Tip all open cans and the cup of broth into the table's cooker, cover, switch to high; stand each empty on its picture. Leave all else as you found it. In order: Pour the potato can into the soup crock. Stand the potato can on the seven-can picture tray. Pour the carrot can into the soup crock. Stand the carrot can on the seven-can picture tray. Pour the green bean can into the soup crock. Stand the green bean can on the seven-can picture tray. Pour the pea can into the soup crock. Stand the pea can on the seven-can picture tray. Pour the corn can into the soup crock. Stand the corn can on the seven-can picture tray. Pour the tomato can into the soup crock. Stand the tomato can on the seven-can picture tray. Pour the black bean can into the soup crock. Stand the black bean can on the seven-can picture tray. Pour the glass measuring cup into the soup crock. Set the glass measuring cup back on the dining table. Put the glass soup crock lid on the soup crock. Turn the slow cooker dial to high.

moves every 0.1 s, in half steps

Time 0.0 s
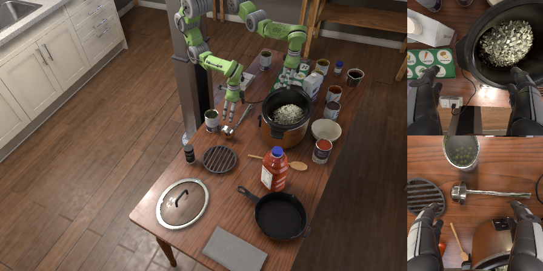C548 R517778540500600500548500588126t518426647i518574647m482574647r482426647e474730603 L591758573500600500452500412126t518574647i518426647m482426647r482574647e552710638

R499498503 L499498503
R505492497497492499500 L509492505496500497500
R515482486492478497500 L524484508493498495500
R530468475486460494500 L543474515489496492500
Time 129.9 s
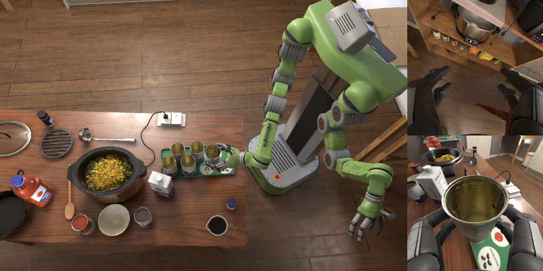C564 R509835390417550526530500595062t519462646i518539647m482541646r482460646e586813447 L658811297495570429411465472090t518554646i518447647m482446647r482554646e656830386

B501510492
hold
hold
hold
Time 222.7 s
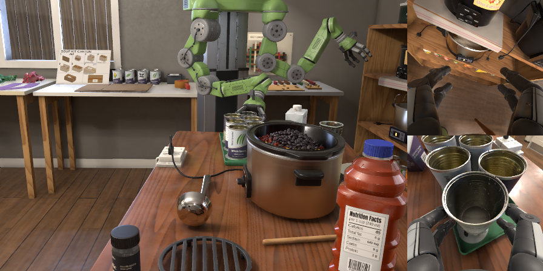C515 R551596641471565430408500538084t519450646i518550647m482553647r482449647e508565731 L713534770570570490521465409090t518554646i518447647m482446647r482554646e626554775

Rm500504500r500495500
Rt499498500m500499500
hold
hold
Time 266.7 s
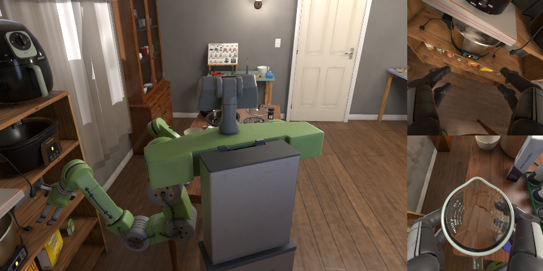C525 R443674592505576564600500492070t518460646i518545647m482546647r482460647e501649509 L349663455431570518489465593090t518554646i518447647m482446647r482554646e435682440

hold
hold
hold
hold
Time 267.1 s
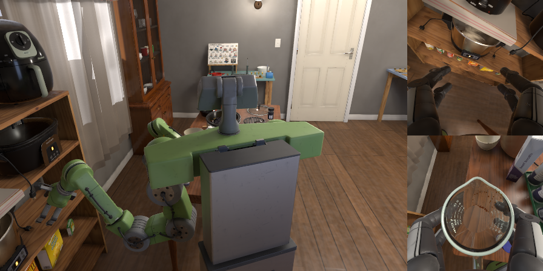C525 R443674592505576564600500492070t518460646i518545647m482546647r482460647e501649509 L349663455431570518489465593090t518554646i518447647m482446647r482554646e435682440

hold
hold
hold
hold
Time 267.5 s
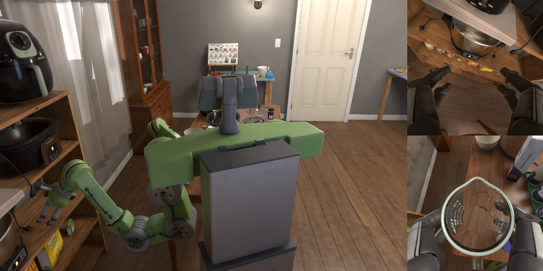C525 R443674592505576564600500492070t518460646i518545647m482546647r482460647e501649509 L349663455431570518489465593090t518554646i518447647m482446647r482554646e435682440

R502522498
R500552500
R500588500
R500602502
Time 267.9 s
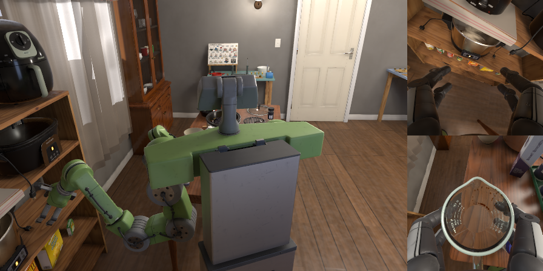C525 R443684592505576564600500492070t518460646i518545647m482546647r482460647e501654509 L349663455431570518489465593090t518554646i518447647m482446647r482554646e435682440

R502606500
R502590498
R503570496
R503552496
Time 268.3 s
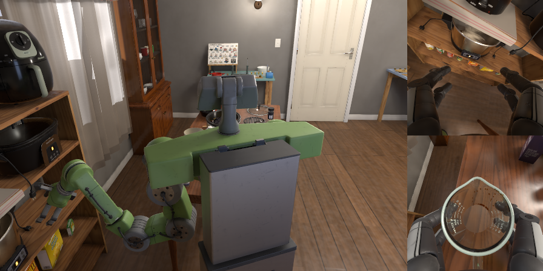C525 R443705592505577564600500492070t518460646i518545647m482546647r482460647e503663508 L349663455431570518489465593090t518554646i518447647m482446647r482554646e435682440

R502536498
R502526498
R502518498
R504510498
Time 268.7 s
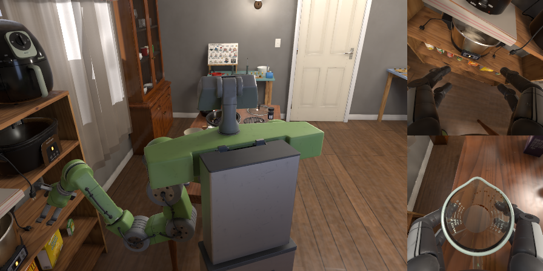C525 R443710592505576564600500492070t518460646i518545647m482546647r482460647e503666508 L349663455431570518489465593090t518554646i518447647m482446647r482554646e435682440

R504504500
hold
hold
hold
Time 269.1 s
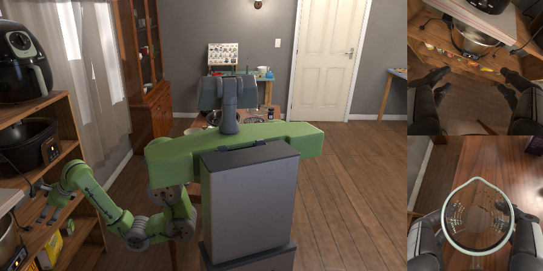C525 R443711592505577564600500492070t518460646i518545647m482546647r482460647e503666508 L349663455431570518489465593090t518554646i518447647m482446647r482554646e435682440

R502498498
R502500498t501511499i500481498m500481498r500518498
Rt500504500i500493500m500493500r500506500
Rt500499500i500501500m500501500r500499500
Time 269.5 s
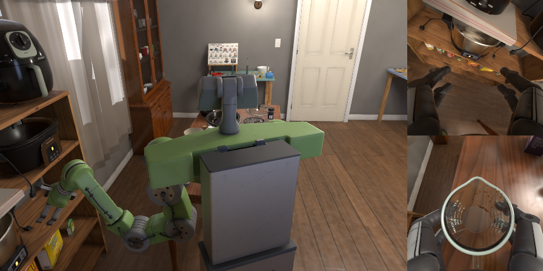C525 R443711592505577564600500492072t518459647i518546647m482547647r482459647e503666508 L349663455431570518489465593090t518554646i518447647m482446647r482554646e435682440

Rt499499500i500501500m500501500r500499500
Rt500499500i500501500m500501500r500498500
Rt500498500i500502500m500502500r500498500
Rt500493500i500505500m500505500r500493500
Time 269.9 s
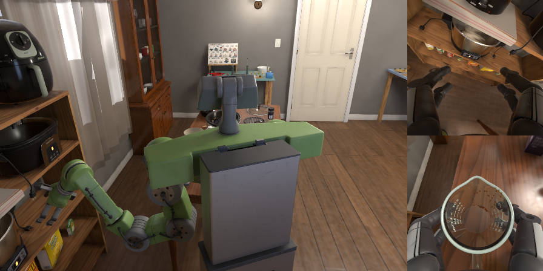C525 R443711592505577564600500492077t518456647i518549647m482550647r482457647e503666508 L349663455431570518489465593090t518554646i518447647m482446647r482554646e435682440

Rt500486500i500511500m500511500r500487500
Rm500510500r500487500
Ri500505500m500505500
Rt501499500i500500499m500500499
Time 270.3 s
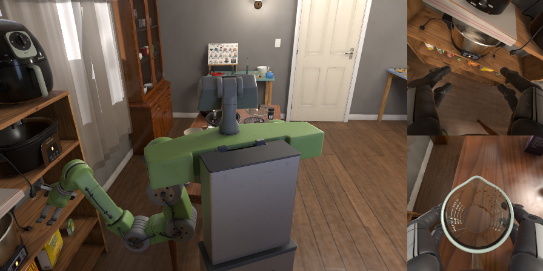C525 R443711592505577564600500492100t518443647i518558647m482559647r482443647e503666508 L349663455431570518489465593090t518554646i518447647m482446647r482554646e435682440

Ri500499500m500498500
R504496498
R503488490m500499500
R502476480
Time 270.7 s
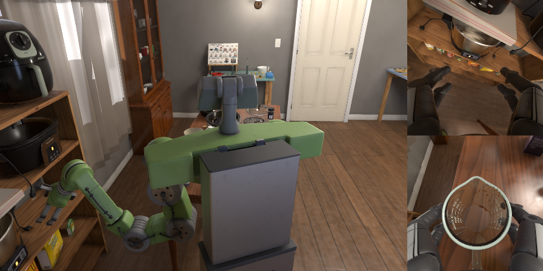C525 R443710591505576564600500492098t519443647i518557647m482557647r482443647e503666507 L349663455431570518489465593090t518554646i518447647m482446647r482554646e435682440

R499456462
R500434454500502500500
R514412480496504502500
R532400518495508505500
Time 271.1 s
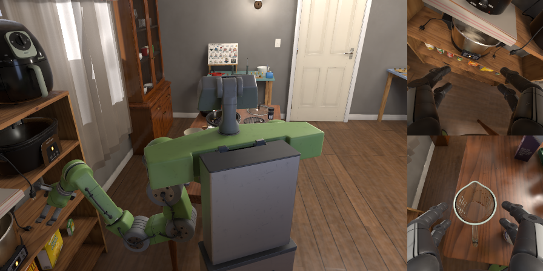C525 R444696586504577563600502491098t519443647i518557647m482557647r482443647e504665504 L349663454431570518489465593090t518554646i518447647m482446647r482554646e435682440

R564406547493512507500
R593424553491512507500
R615440551489514509500
R622452546489516511500
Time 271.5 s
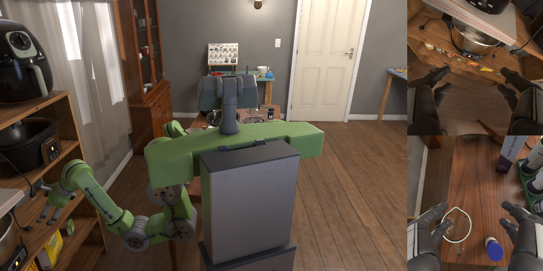C525 R463681596505581558598507482098t519443647i518557647m482557647r482443647e511660510 L349663455431570518489465593090t518554646i518447647m482446647r482554646e435682440

R626462541488516514500
R630468539488518514500
R633474534488520514500
R633478532488520516500
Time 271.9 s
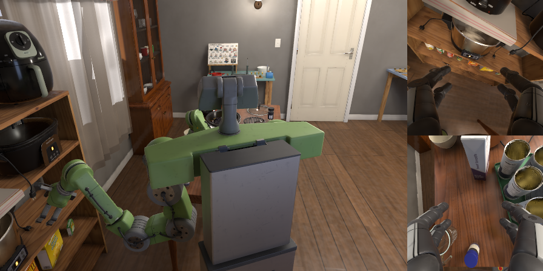C525 R489675603502586551594516469098t519443647i518557647m482557647r482443647e524660516 L349663455431570518489465593090t518554646i518447647m482446647r482554646e435682440

R637482532488520516500
R635484530488520518500
R636486526490520517500
R636488524490520519500
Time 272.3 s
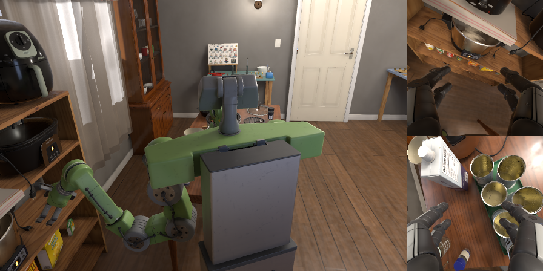C525 R516672608497589545586525455098t519443647i518557647m482557647r482443647e538659520 L349663455431570518489465593090t518554646i518447647m482446647r482554646e435682440

R636492522490520519500
R636492522490522519500
R635494520492522519500
R637496518494522519500
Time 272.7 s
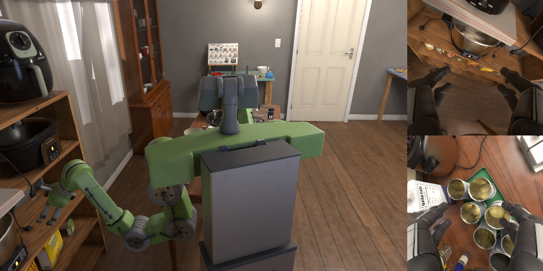C525 R543671612490591540574533442098t519443647i518557647m482557647r482443647e553658524 L349663455431570518489465593090t518554646i518447647m482446647r482554646e435682440

R637500516494520519500
R637500514494520519500
R638500511496520517500
R636502508498520516500
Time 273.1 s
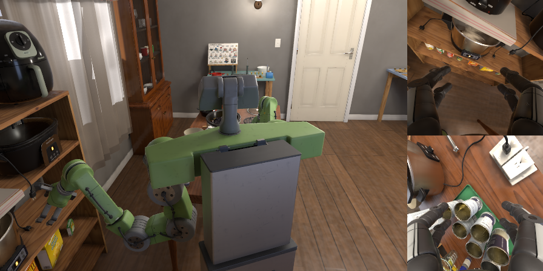C525 R571672615484591538560540431098t519443647i518557647m482557647r482443647e568657527 L349663455431570518489465593090t518554646i518447647m482446647r482554646e435682440

R638506505498520516500
R635508502500518514500
R635508498499518512500
R634510494499516512500
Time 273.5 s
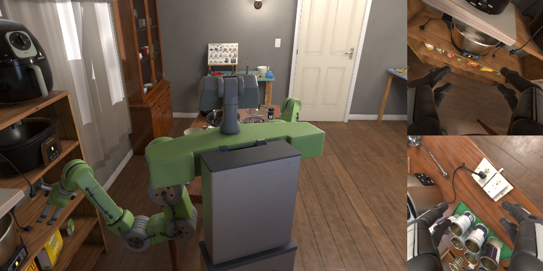C525 R599673615479589540546545423098t519443647i518557647m482557647r482443647e584655528 L349663455431570518489465593090t518554646i518447647m482446647r482554646e435682440

R635514488501516508500
R633520480502514504500
R623524467502514502500
R610526457502512500500
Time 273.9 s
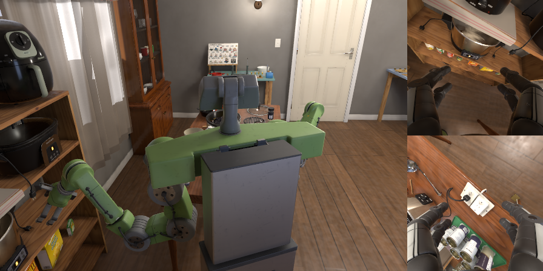C525 R625678610480588542537547420098t519443647i518557647m482557647r482443647e598653526 L349663455431570518489465593090t518554646i518447647m482446647r482554646e435682440

R578528448500510498500
R548526448500506498500
R520514465
R506504485
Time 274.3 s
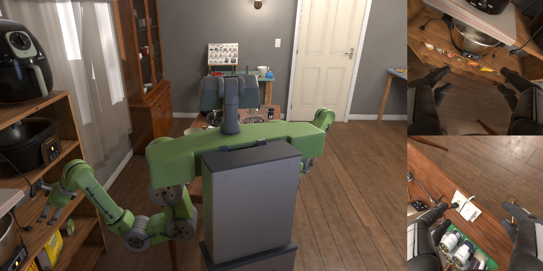C525 R635682602482588543534547419098t519443647i518557647m482557647r482443647e602658520 L349663455431570518489465593090t518554646i518447647m482446646r482554646e435682440

hold
hold
hold
hold
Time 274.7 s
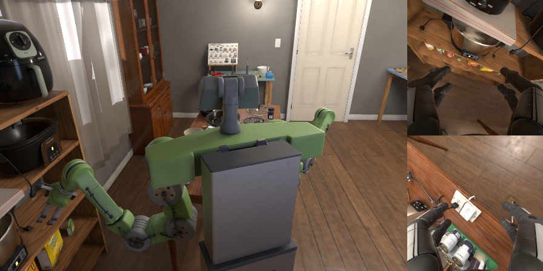C525 R635683602482589543534546418098t519443647i518557647m482557647r482443647e602658520 L349663455431570518489465593090t518554646i518447647m482446647r482554646e435682440

R498498498
R496498497
hold
hold
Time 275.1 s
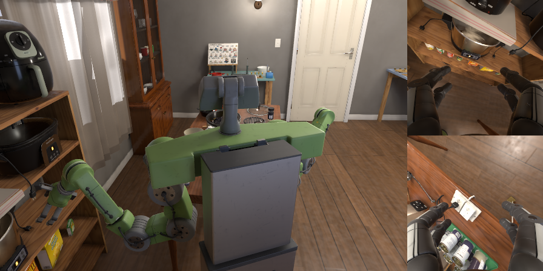C525 R634683602482589543534546418098t519443647i518557647m482557647r482443647e601658520 L349663455431570518489465593090t518554646i518447647m482446647r482554646e435682440

hold
hold
B499497501
B498492504
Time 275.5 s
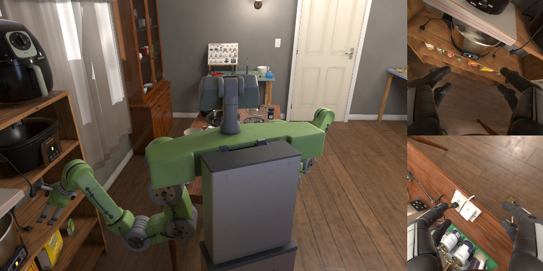C525 R634682602482589543534546418098t519443647i518557647m482557647r482443647e602658520 L349663455431570518489465593090t518554646i518447647m482446647r482554646e435682440

R500498498 B496485507
B494478510
B492471512
B491465515
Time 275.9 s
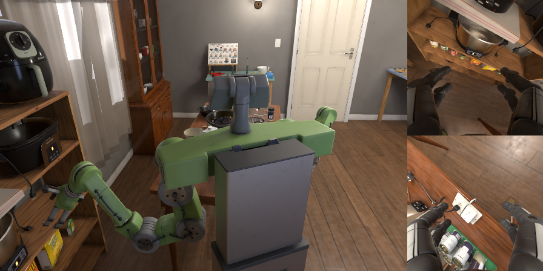C525 R638682605481589542537546419098t519443647i518557647m482557647r482443647e608658522 L357663450431570516486465593090t518554646i518447647m482446647r482554646e444682438

B490459518
B488454521
B487449523
B486444525
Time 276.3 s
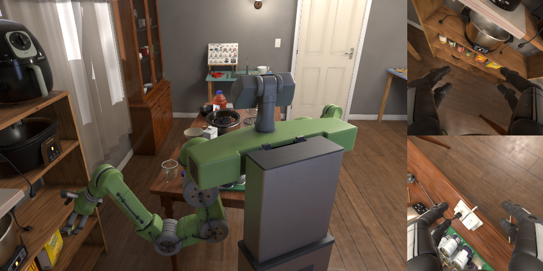C525 R648682614478589541542546422098t519443647i518557647m482557647r482443647e622658529 L378663441430570511480465592090t518554646i518447647m482446647r482554646e463682435

B485440527
B484436529
B483433530
B483431531
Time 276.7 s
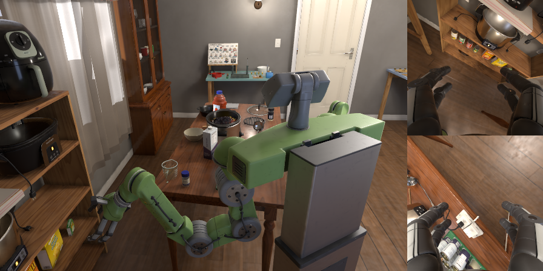C525 R660682626475589539548546426098t519443647i518557647m482557647r482443647e640658539 L406663431429570506472465590090t518554646i518447647m482446647r482554646e489682433

B483430531
B483429532
B482428532
B482428532
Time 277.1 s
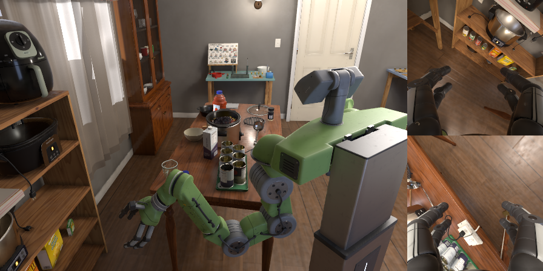C525 R672682641471589537555546430098t519443647i518557647m482557647r482443647e660658552 L436663424429570499464465587090t518554646i518447647m482446647r482554646e520682432

B483429531
B483430531
B483433530
B484437529
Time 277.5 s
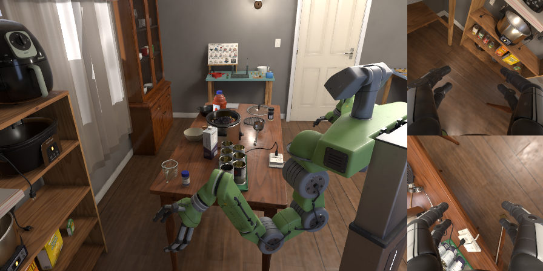C525 R683683656468589534560546435098t519443647i518557647m482557647r482443647e679658566 L467662419429570493457465583090t518554646i518447647m482446647r482554646e549682435

B485440527
B486444525
B487448523
B488454521
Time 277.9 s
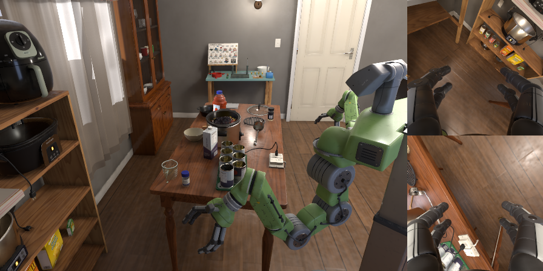C525 R690683669466589532565546440098t519443647i518557647m482557647r482443647e693658579 L491662417430570488451465580090t518554646i518447647m482446647r482554646e573682439

B489459518
B491465515
B493471513
B494478511
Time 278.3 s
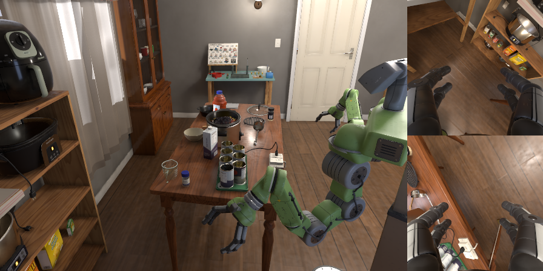C525 R694683676465589530567547442098t519443647i518557647m482557647r482443647e701658588 L505662417430570485448465578090t518554646i518447647m482446647r482554646e588682442

B496485507
B498491504
hold
B501496502
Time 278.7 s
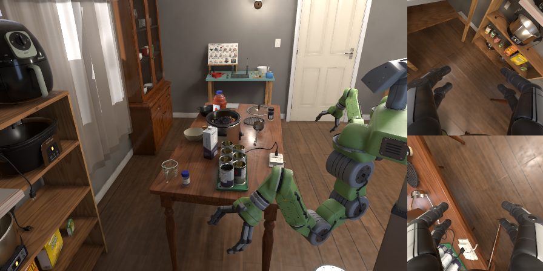C525 R695683679464589530568546443098t519443647i518557647m482557647r482443647e703658591 L510663416431570484447465577090t518554646i518447647m482446647r482554646e593682443

B503491503
B505485506
B506480508
B508475511
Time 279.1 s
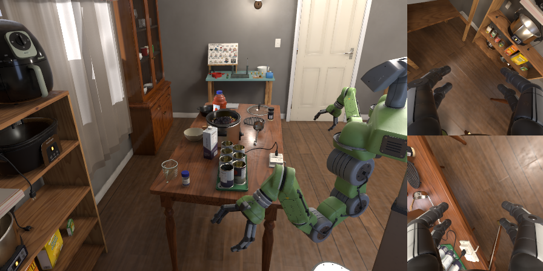C525 R694682685464589529569546445098t519443647i518557647m482557647r482443647e704658596 L514663419431570483446465576090t518554646i518447647m482446647r482554646e596682447

B510469513
B512465515
B513460517
B515457519
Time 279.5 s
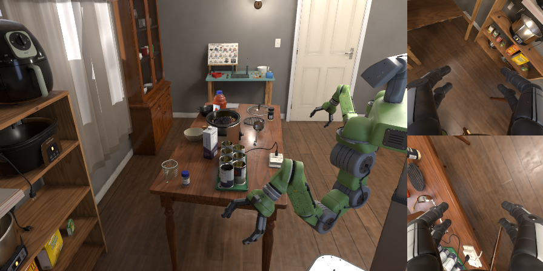C525 R691682700463589528572546448098t519443647i518557647m482557647r482443647e706658611 L523663426432570480442465574090t518554646i518447647m482446647r482554646e603682457

B516452520
B518448522
B519444524
B520441525
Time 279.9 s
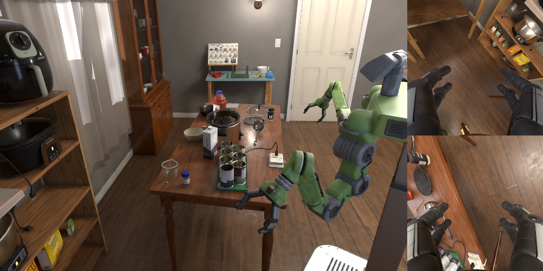C525 R687682721461589525575546453098t519443647i518557647m482557647r482443647e707658633 L537663438433570475437465570090t518554646i518447647m482446647r482554646e614682473

B521439526
B523436527
B523434528
B524431529
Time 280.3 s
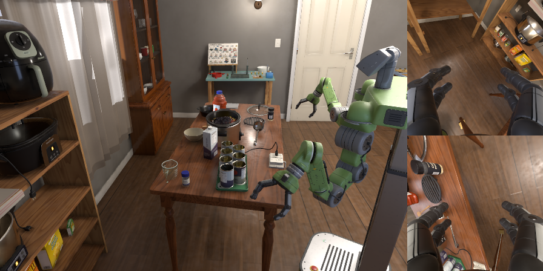C525 R680682748459589522578546459098t519443647i518557647m482557647r482443647e707658660 L552663453435570470432465565090t518554646i518447647m482446647r482554646e627682494

B524430530
R502498500 B525428531
B525428531
B526428531
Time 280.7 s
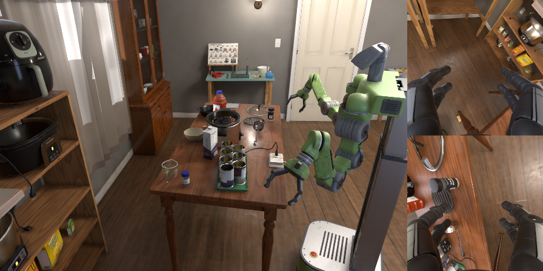C525 R669683776457589518582546466098t519443647i518557647m482557647r482443647e704658690 L568663471438570464427465559090t518554646i518447647m482446647r482554646e638682518

B526428531
B525428531
B524429530
B524430530
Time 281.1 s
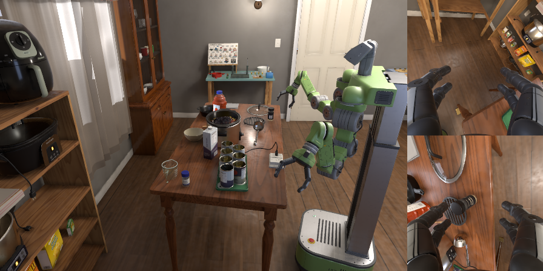C525 R656682803456589514584546473098t519443647i518557647m482557647r482443647e698658721 L582663491442570459422465552090t518554646i518447647m482446647r482554646e648682544

B524433529
B523434528
B522436527
B521439526
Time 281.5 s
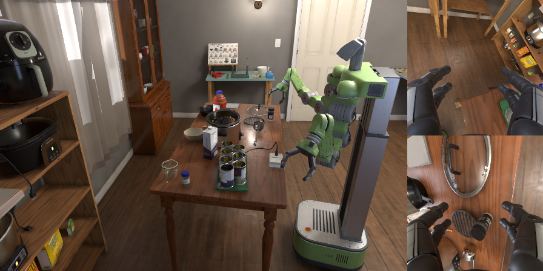C525 R642683827455589511586546480098t519443647i518557647m482557647r482443647e690658749 L594663509445570455418465545090t518554646i518447647m482446647r482554646e655682568

B520442525
B519446523
B518449522
B516453520
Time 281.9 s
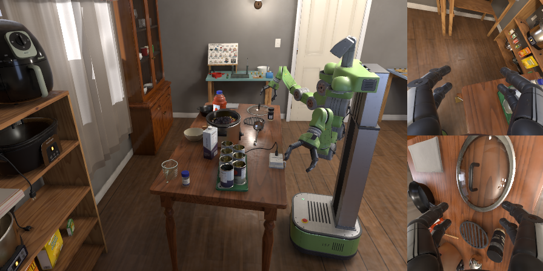C525 R630682843454589508587546485098t519443647i518557647m482557647r482443647e682658771 L601663524448570451416465541090t518554646i518447647m482446647r482554646e659682588

B514457518
B513461516
B511466515
B509471512
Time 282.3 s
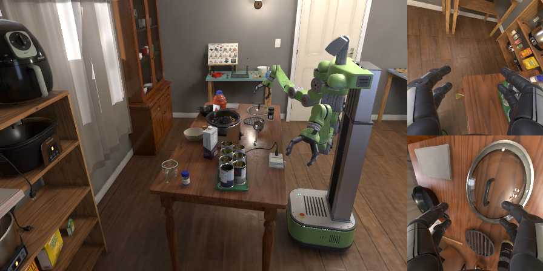C525 R619683858454589505588546489098t519443647i518557647m482557647r482443647e675658787 L607662537450570449413465536090t518554646i518447647m482446647r482554646e661682603

B508477510
B506482508
B504487506
B503492503
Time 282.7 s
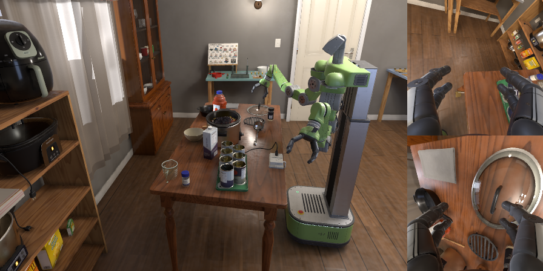C525 R615683863454589504588546491098t519443647i518557647m482557647r482443647e672658794 L609663542452570448413465534090t518554646i518447647m482446647r482554646e662682610

hold
hold
hold
hold
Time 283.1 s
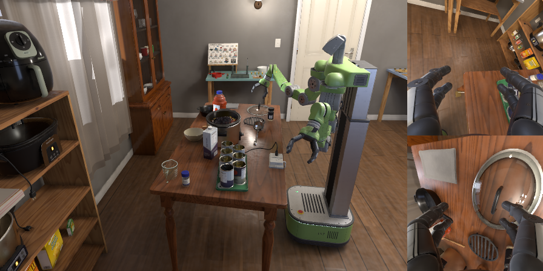C525 R614682863454589505588546491098t519443647i518557647m482557647r482443647e671658795 L609663542452570448413465534090t518554646i518447647m482446647r482554646e662682611

hold
hold
hold
hold
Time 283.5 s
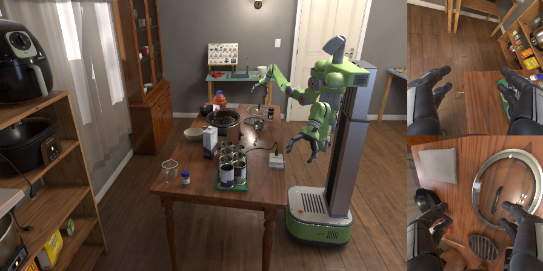C525 R614683863454589505588546491098t519443647i518557647m482557647r482443647e671658795 L609663542452570448413465534090t518554646i518447647m482446647r482554646e662682611

hold
hold
R512520497500510500500i500499500m500499500
R521546493500520500500t500506500i500494500m500493500r500506500
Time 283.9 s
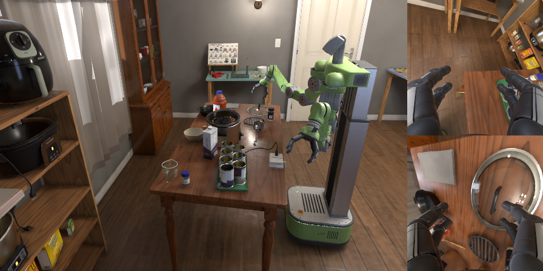C525 R615684863454589506588546489098t519443647i518557647m482557647r482443647e672659795 L609663542452570448413465534090t518554646i518447647m482446647r482554646e662682611

R523570493500524502500t500512500i500488500m500488500r500511500
R519578494500520502500i500488500m500488500r500511500
R512572497500512500500t500507500i500488500m500488500r500511500
R506556499500506500500t500504500i500488500m500488500r500511500
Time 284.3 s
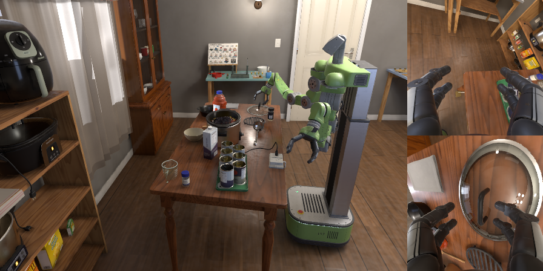C525 R619700862455588512585547477071t519455647i518543647m482542647r482456647e675671788 L609663542452570448413465534090t518554646i518447647m482446647r482554646e662682611

R502538500t500504500i500490500m500495500r500511500
R502522498t500506500i500495500m500495500r500505500
R502510498t500504500i500497500m500496500r500504500
Rt500505500
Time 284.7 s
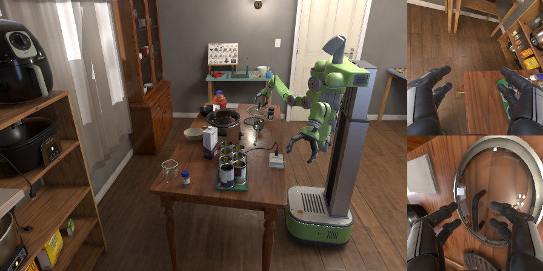C525 R619705862455588512585547477058t519461647i518535647m482535647r482464647e675674787 L609663542452570448413465534090t518554646i518447647m482446647r482554646e662682611

Rt500505500m500498500
Rt500503499i500495499m500495499r500505499
Rt500508499i500487498m500488498r500513498
Rt500501500i500501500m500501500r500500499
